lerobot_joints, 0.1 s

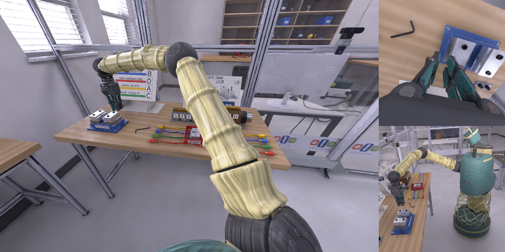R joints 125 19 42 60 136 81 76, 949 -207 140, 1 0 -100, 80 60 0, 18. Torso joints 412. Base. Head -42 34. Camera 116 -60 480, 62 -55 -56, -67 -74 0
{"j1.pos": 124.5, "j2.pos": 18.9, "j3.pos": 41.7, "j4.pos": 59.9, "j5.pos": 135.7, "j6.pos": 80.8, "j7.pos": 75.7, "grip.pos": 16, "t1.pos": 412.3, "forward.pos": 0.0, "left.pos": 0.0, "turn_left.pos": 0.0, "pan.pos": -42.0, "tilt.pos": 34.0}

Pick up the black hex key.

{"j1.pos": 125.9, "j2.pos": 23.5, "j3.pos": 44.0, "j4.pos": 66.9, "j5.pos": 131.9, "j6.pos": 79.9, "j7.pos": 55.5, "grip.pos": 16, "t1.pos": 412.2, "forward.pos": 0.1, "left.pos": 0.0, "turn_left.pos": 0.0, "pan.pos": -42.0, "tilt.pos": 34.0}
